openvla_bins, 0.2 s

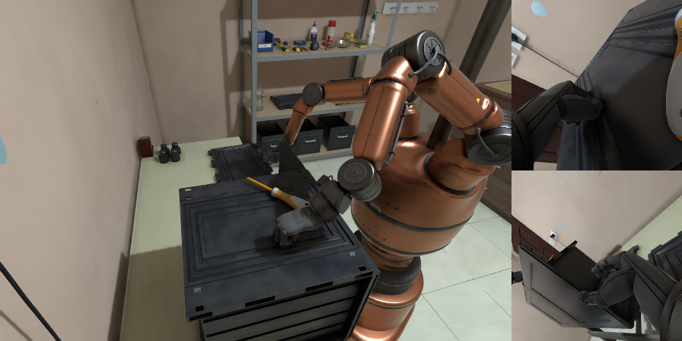R 81 -34 1135, 25 35 -90, -97 15 -21, 40, tips 13 13 104, 18 66 105, 3 65 105, -10 66 102. L 57 162 601, -21 82 53, 94 3 33, 0, tips 29 -56 84, 17 -36 53, 5 -33 54, -8 -32 49. Camera 788, 1 -81 -59

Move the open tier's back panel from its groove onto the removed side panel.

130 132 122 128 128 128 128 128 128 128 128 128 128 128 128 128 128 128 128 128 128 128 128 128 128 0 128 128 128 128 128 128 128 128 128 128 128 128
